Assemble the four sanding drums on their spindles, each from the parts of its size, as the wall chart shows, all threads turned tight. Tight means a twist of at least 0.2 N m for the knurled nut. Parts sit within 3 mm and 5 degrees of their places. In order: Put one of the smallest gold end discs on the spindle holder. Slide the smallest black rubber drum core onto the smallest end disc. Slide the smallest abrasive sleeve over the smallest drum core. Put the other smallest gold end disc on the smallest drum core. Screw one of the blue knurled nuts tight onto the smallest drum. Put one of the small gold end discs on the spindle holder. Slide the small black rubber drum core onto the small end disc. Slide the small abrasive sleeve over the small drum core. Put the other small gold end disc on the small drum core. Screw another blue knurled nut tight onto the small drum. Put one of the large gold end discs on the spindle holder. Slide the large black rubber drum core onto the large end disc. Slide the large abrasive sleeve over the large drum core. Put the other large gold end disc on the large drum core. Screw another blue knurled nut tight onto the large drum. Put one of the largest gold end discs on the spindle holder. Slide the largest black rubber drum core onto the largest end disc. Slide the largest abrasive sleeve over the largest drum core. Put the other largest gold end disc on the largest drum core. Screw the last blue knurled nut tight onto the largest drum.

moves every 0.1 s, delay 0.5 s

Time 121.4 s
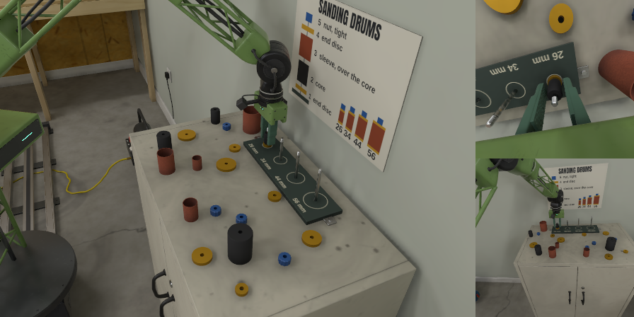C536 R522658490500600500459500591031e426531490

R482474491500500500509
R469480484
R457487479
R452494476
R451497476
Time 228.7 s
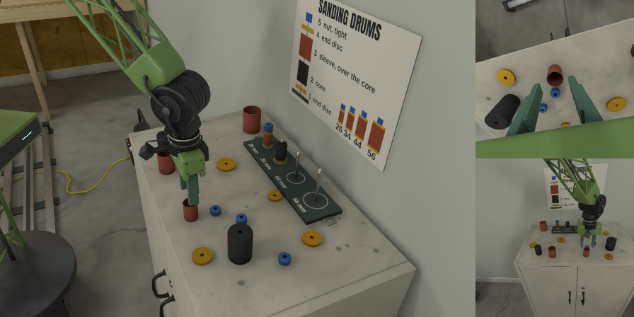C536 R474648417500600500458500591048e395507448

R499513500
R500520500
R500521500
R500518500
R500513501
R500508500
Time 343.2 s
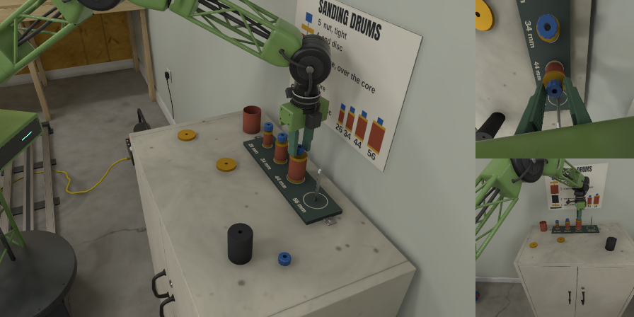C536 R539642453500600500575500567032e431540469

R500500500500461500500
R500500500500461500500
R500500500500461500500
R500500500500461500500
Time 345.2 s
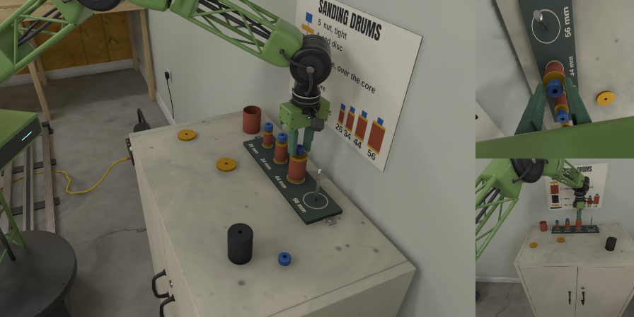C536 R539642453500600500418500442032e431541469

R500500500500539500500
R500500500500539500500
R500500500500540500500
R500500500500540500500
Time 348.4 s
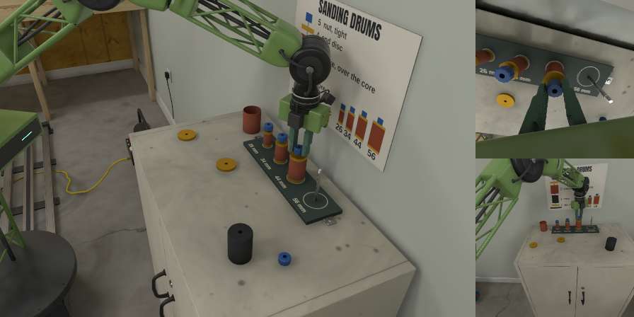C536 R539642453500600500578500438025e431540469

R500500500500461500500
R500500501500461500500
R500500500500461500500
R500500500500460500500
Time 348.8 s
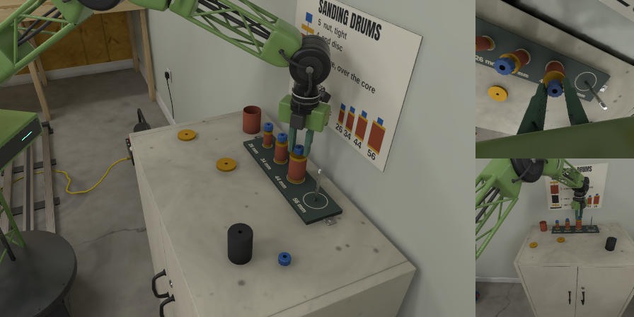C536 R539642453500600500594500467032e431540469

R500500500500460500500
R500500500500461500500
R500500500500461500500
R500500500500461500500
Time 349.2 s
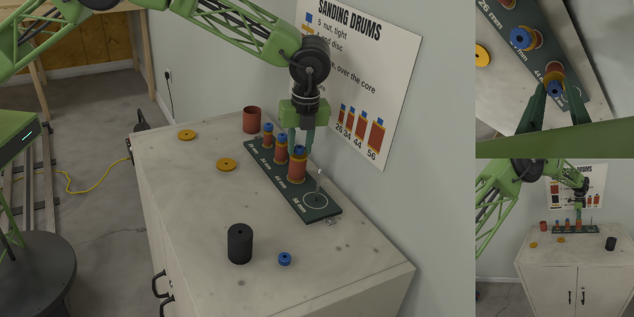C536 R539642453500600500596500527032e431540469

R500500500500461500500
R500500500500460500500
R500500500500460500500
R500500500500461500500
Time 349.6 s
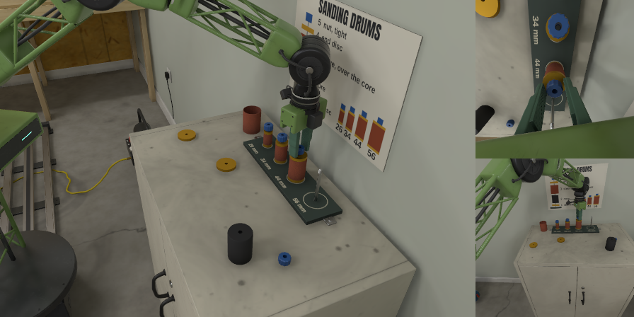C536 R539642453500600500563500578032e431540469

R500500500500461500500
R500500500500461500500
R500500500500461500500
R500500500499461500500
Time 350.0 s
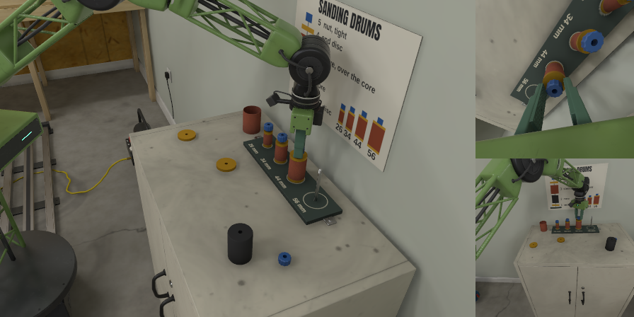C536 R539642453500600500507500600032e431540469

R500500500499460500500
R500500500500460500500
R500500499500461500500
R500500500500461500500
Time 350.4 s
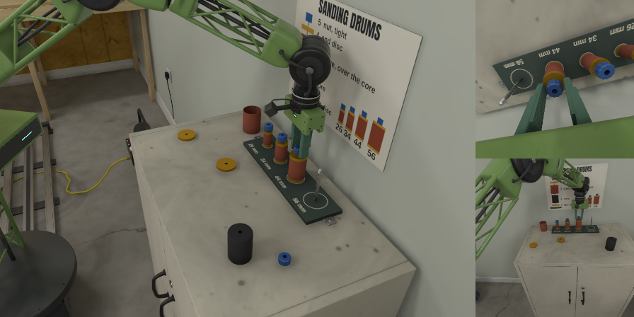C536 R539642453500600500449500586032e431540469

R500500501500461500500
R500500500500461500500
R500500500500461500500
R500500500500461500500
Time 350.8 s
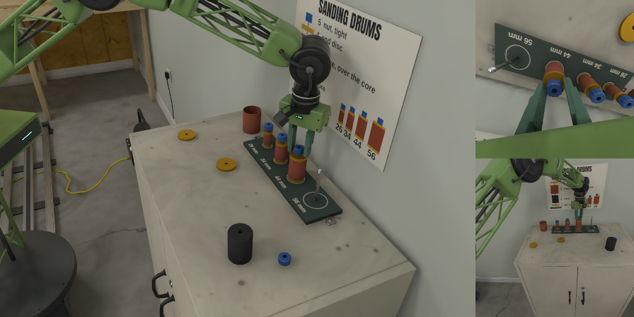C536 R539642453500600500409500540032e431540469

R500500500500460500500
R500500500500473500484
R500500500500505500500
R500500500500530500500
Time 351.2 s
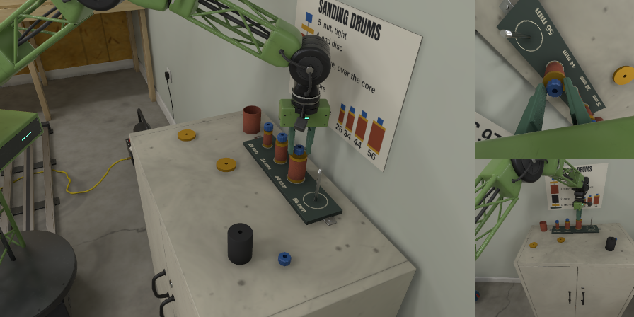C536 R539642453500600500402500481032e431540469

R500500500500539500500
R500500500500540500500
R500500500500539500500
R500500500500539500500
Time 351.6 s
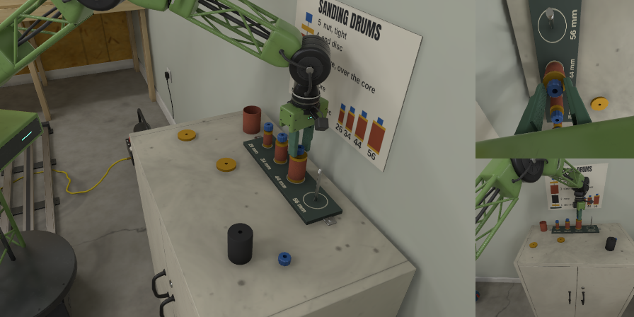C536 R539642453500600500419500441027e431540469

R500500500500540500500
R500500500500540500500
R500500500500539500500
R500500500500539500500
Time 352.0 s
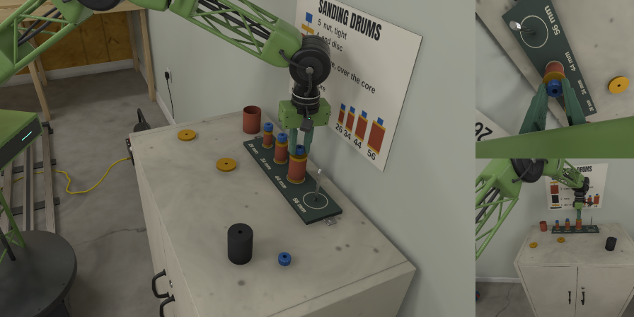C536 R539642453500600500400500496025e431540469

R500500500500539500500
R500500500500539500500
R500500500500540500500
R500500500500540500500
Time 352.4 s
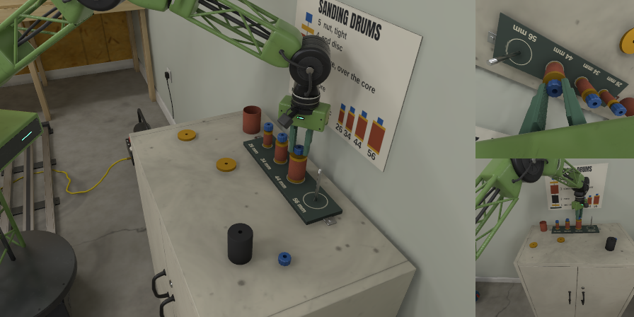C536 R539642453500600500416500554025e431540469

R500500500500539500500
R500500500500539500500
R500500500500540500500
R500500500500540500500
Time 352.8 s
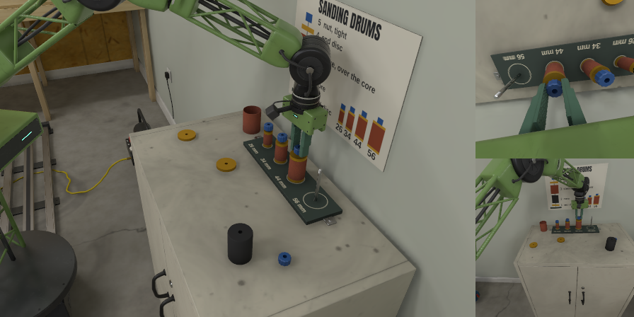C536 R539642453500600500462500592025e431540469

R500500500500539500500
R500500500500539500500
R500500500500539500500
R500500500500539500500
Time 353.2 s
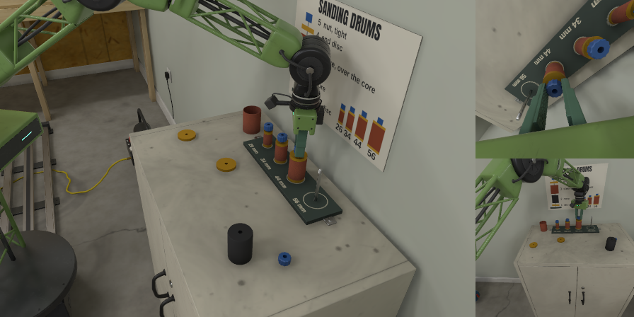C536 R539642453500600500522500598025e431540469

R500500500500540500500
R500500500500540500500
R500500500500539500500
R500500500500539500500
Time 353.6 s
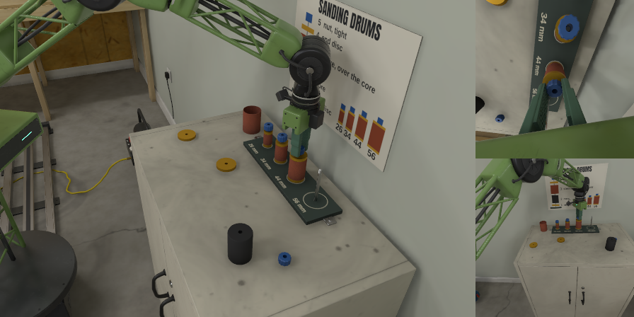C536 R539642453500600500574500567025e431540469

R500500500500540500500
R500500500500540500500
R500500500500539500500
R500500500500528500500
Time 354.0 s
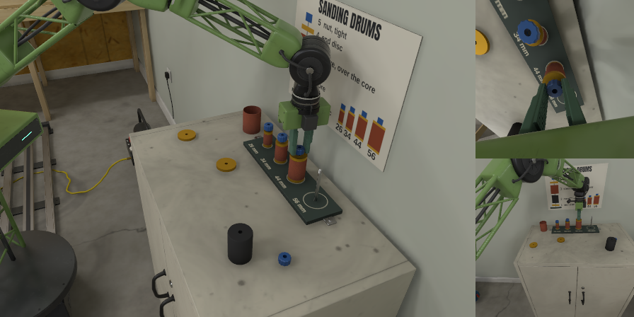C536 R539642453500600500599500513025e431540469

R500500500500512500500
R500500500500503500500
hold
R500500500500500500510
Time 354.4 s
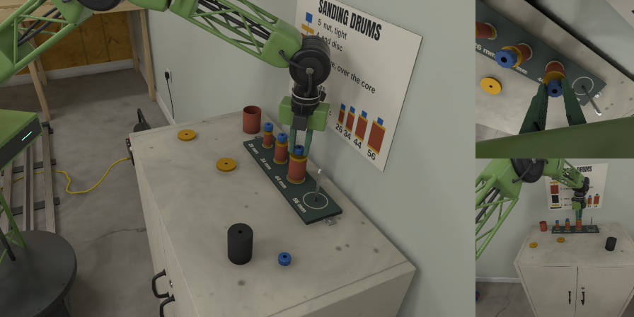C536 R539642453500600500588500453025e431540469

R500500500500489500507
R500500500500473500500
R500500500500463500500
R500500500500460500500
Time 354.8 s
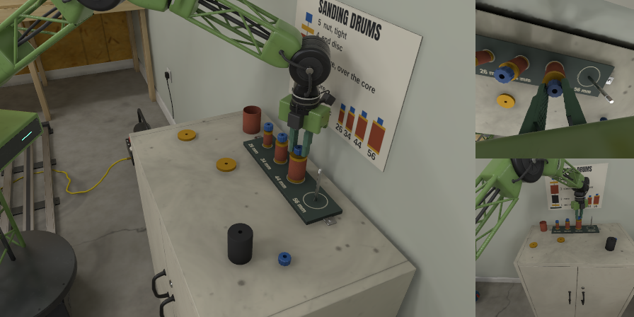C536 R539642453500600500578500438025e431540469

R500500500500460500500
R500500500500461500500
R500500500500461500500
R500500500500460500500
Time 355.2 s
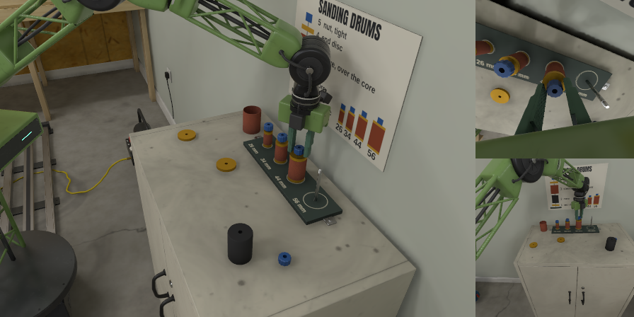C536 R539642453500600500592500461032e431540469

R500500500500460500500
R500500500500460500500
R500500500500461500500
R500500500500461500500
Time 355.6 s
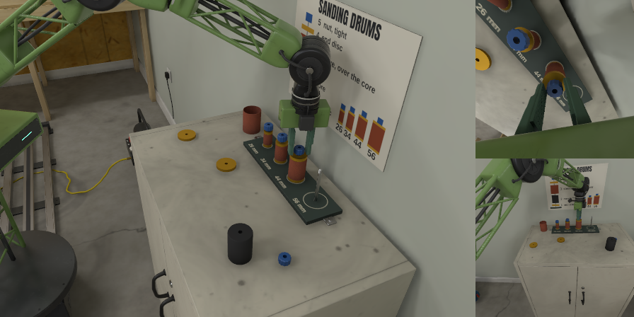C536 R539642453500600500598500522032e431540469

R500500500500460500500
R500500500500460500500
R500500500500461500500
R500500500500461500500
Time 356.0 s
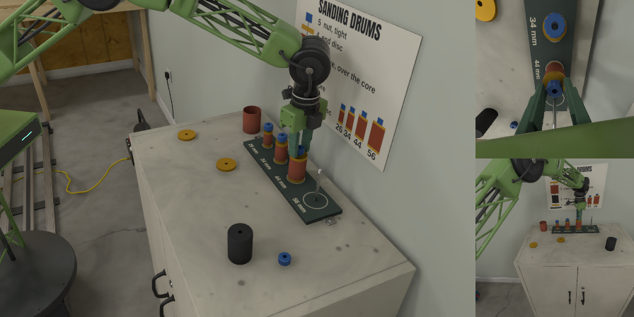C536 R539642453500600500567500574032e431540469

R500500500500460500500
R500500500500460500500
R500500500500460500500
R500500500500461500500
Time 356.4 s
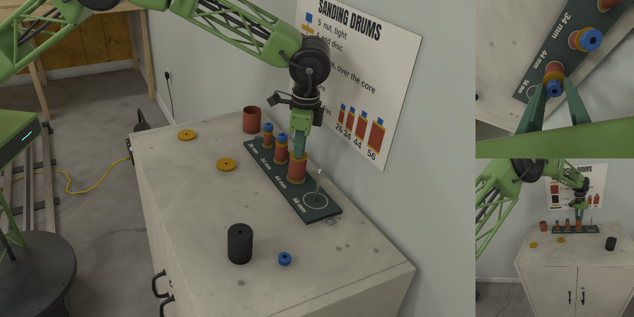C536 R539642453500600500512500599032e431540469

R500500500500461500500
R500500500500460500500
R500500500500460500500
R500500500500461500500
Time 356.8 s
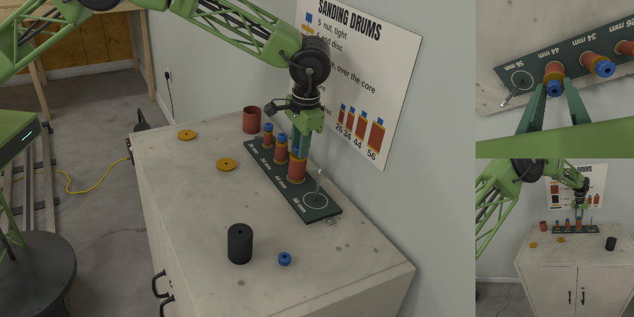C536 R539642453500600500452500588032e431540469

R500500500500461500500
R500500500500460500500
R500500500500460499500
R500500500500461499500
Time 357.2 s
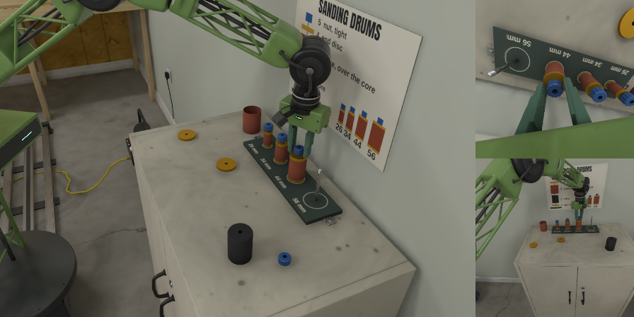C536 R539642453500600500410500544032e431541469

R500500500500461500500
R500501500500464500484
R500500500500491500500
R500499500500522500500
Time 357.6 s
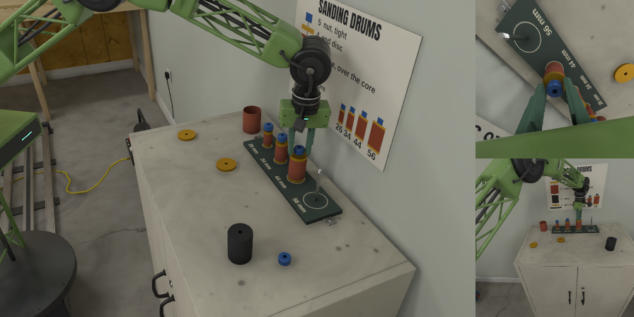C536 R539642453500600500401500484032e431540469

R500499500500537500500
R500499500500541500500
R500499500500540500500
R500499500500540500500
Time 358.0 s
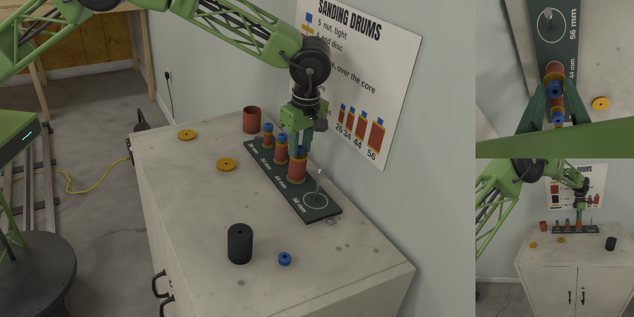C536 R539643453500600500422500437027e431541469

R500499500500540500500
R500499500500540500500
R500499500500539500500
R500499500500539500500
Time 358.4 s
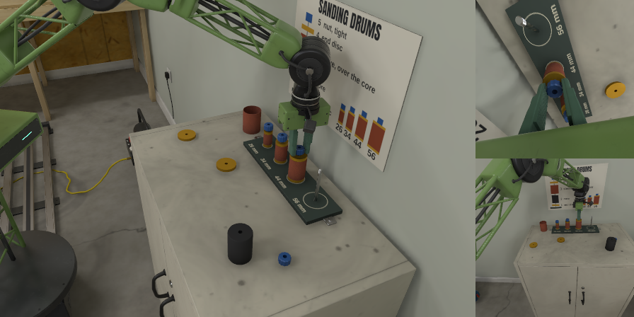C536 R539643453500600500401500487025e431540469

R500499500500540500500
R500499500500540500500
R500499500500540500500
R500499500500540500500
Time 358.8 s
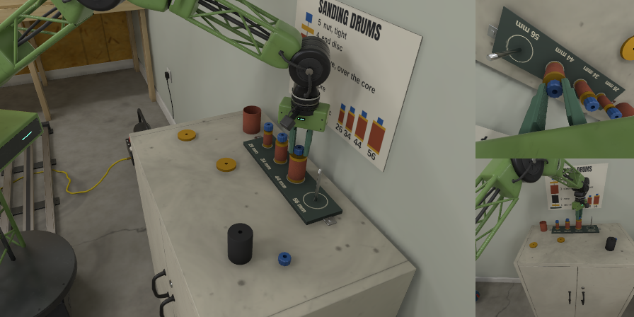C536 R539643453500600500412500547025e431540469

R500499500500539500500
R500499500500539500500
R500499500500540500500
R500499500500540500500
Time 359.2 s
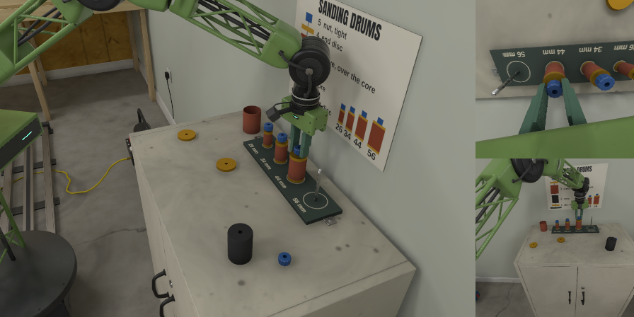C536 R539643453500600500455500589025e431540469

R500499500500540500500
R500499500500540500500
R500499500500539500500
R500499500500539500500
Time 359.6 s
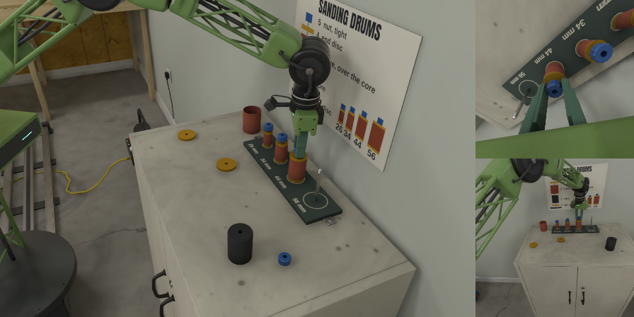C536 R539643453500600500514500599025e431540469

R500499500500540500500
R500499500500540500500
R500499500500540500500
R500499500500539500500
